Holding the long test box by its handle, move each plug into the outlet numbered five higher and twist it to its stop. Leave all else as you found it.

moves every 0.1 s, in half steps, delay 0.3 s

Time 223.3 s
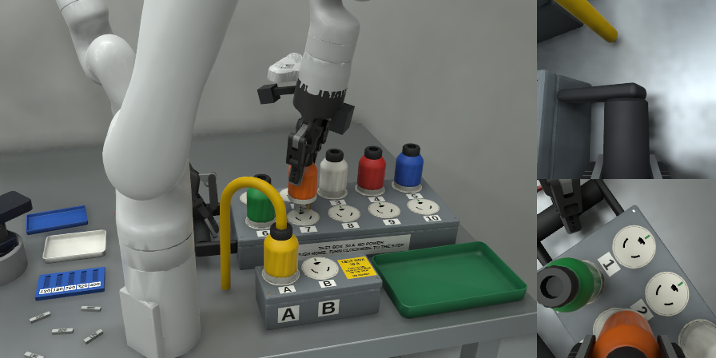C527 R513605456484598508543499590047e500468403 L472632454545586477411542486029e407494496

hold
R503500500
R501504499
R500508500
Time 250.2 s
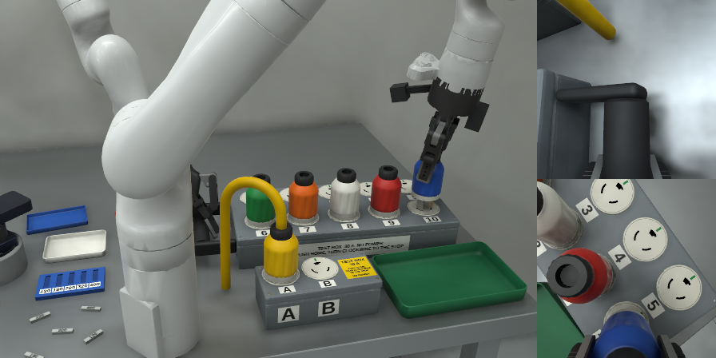C527 R566606461484598507544501590047e532487406 L472633454544587477410542487029e407494496

hold
R499512499
R499526499
R497532497
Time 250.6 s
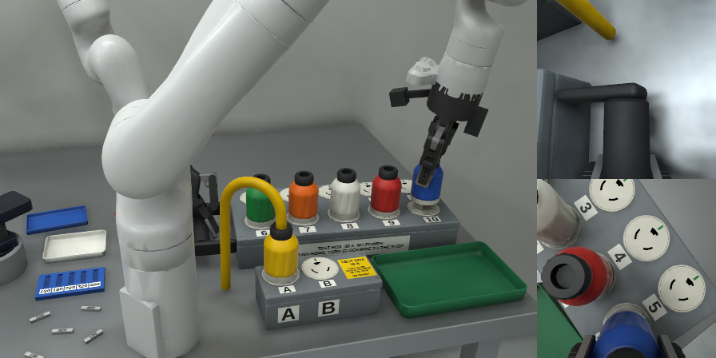C527 R566607461484598507544501590047e533488406 L472633454544587477410542487029e407494496

R494528494499500501500
R494534494
R491526495499504504500
R494524494499516504500
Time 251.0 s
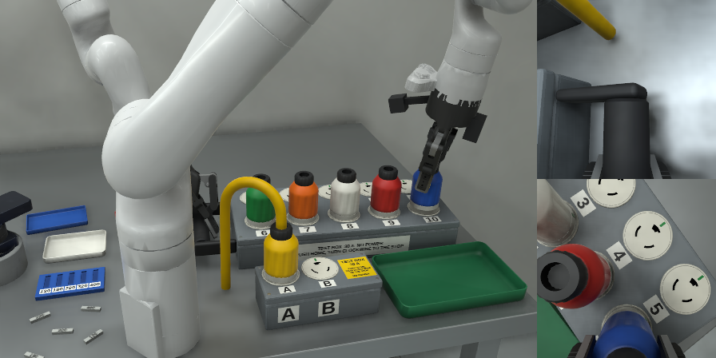C527 R566610461485599507544500590047e534489406 L472633454544587477410542487029e407494496

R494522494497528503500
R496516496499536501500
R497512497499538501500
R499508499499538501500
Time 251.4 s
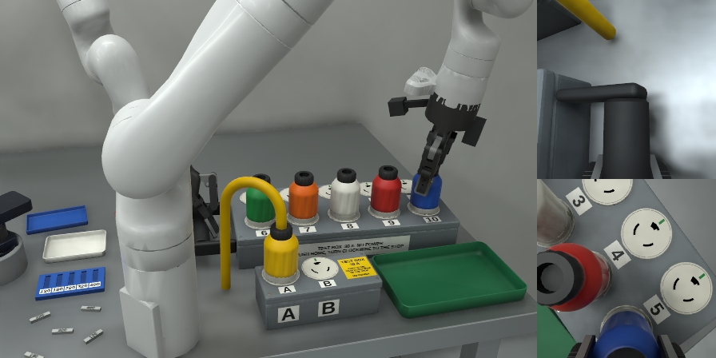C527 R566611461485599508548500588047e534489406 L472633454544587477410542487029e407494496

R499504499499538501500
R500502500500536500500
R500500500500530500500
R503496500500520500500
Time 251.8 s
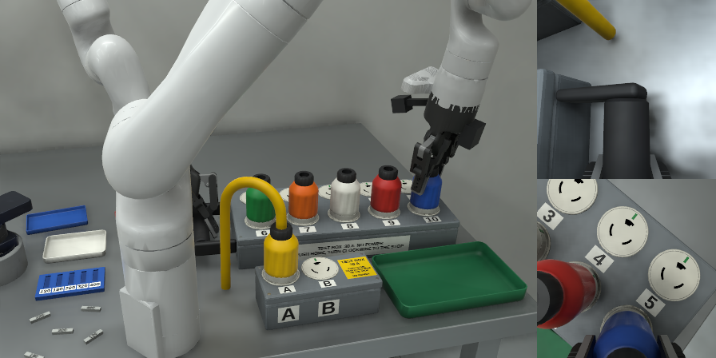C527 R566611461487599511569500573047e531486407 L472633454544587477410542487029e407494496

R503492500
hold
hold
hold
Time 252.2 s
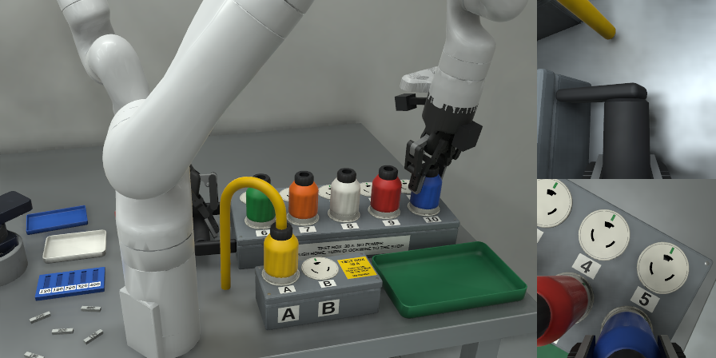C527 R566611462489599513579500561047e529485408 L472633454544587477410542487029e407494495

R501496501500504500521 L500500500500498500523
R501498501500502500500 L501500501500500500500
R500496500
R499490499 L492498503
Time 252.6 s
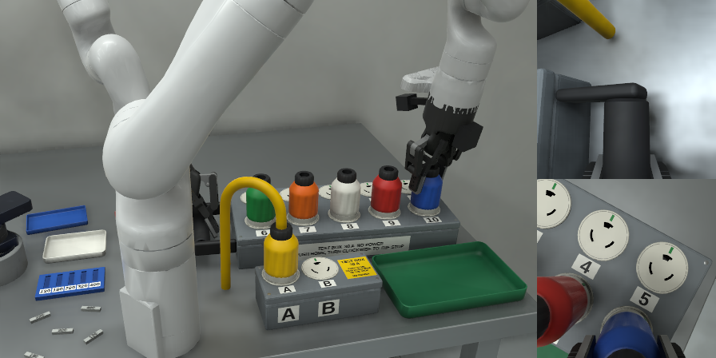C527 R566611461489599513580500560047e529485407 L472633455544587477410542487029e407494495

R499468499 L480478506
R500438500 L473450513
R501414499 L468428519
R503408494 L464418518
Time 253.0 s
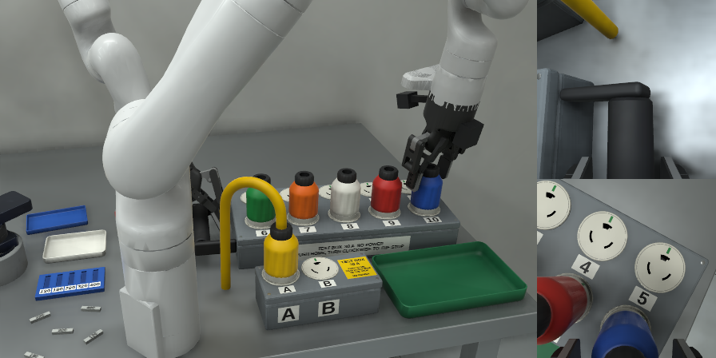C527 R566610461490599513580500560068e528484407 L472632455544587477410542487052e407493495

R506412494 L469420515e412442462
R503428494 L476434510
R503462494 L487464504
L494490503
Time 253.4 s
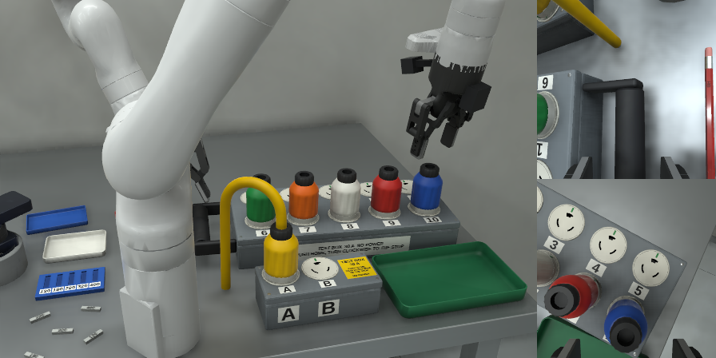C527 R566593461490599514581500559068e520478405 L466617458544587477410542487052e392481494

R500504500
hold
hold
hold
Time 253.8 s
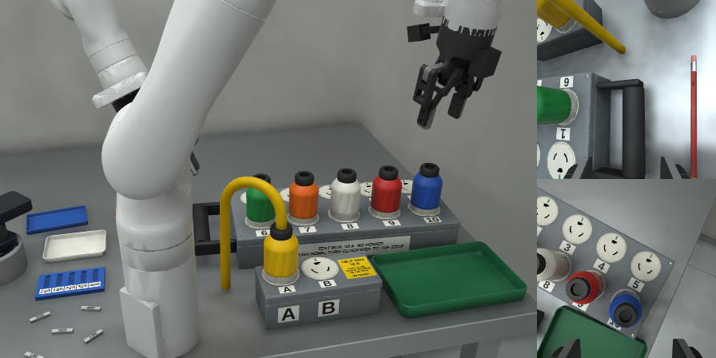C527 R567583460490599514580500559068e517476404 L462608460544587477410542487052e382475490

hold
L501502501
hold
hold
hold
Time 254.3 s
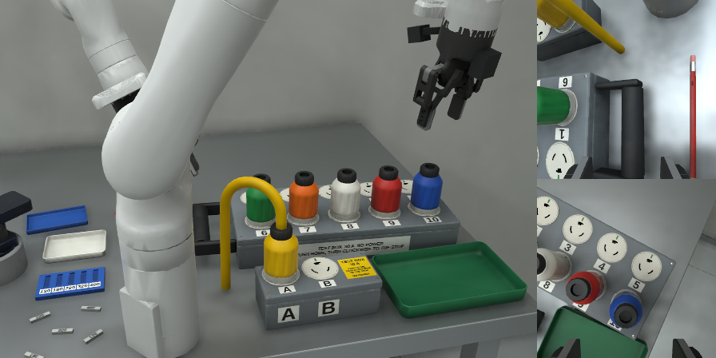C527 R567583460490599514580500559068e517477404 L462608460544587477410542487052e382475489

hold
hold
hold
hold
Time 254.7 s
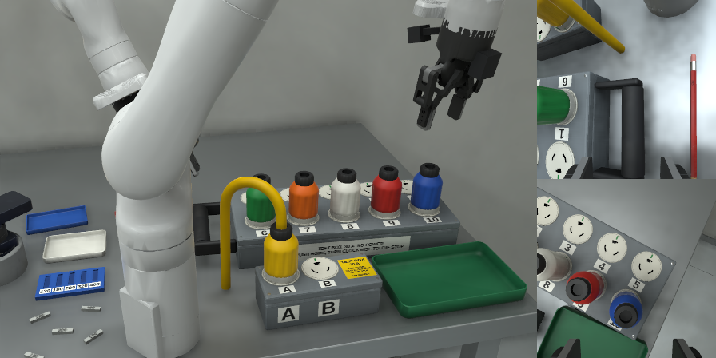C527 R567583460490599513580500559068e517477404 L462609460544587477410542487052e382475489

hold
hold
hold
hold
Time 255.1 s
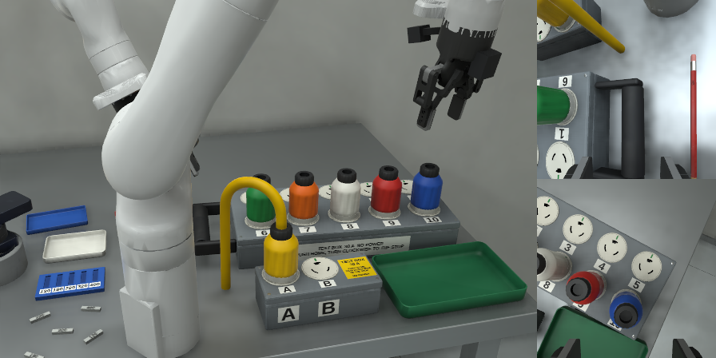C527 R567583460490599513580500559068e517477404 L462609460544587477410542487052e382475489

done
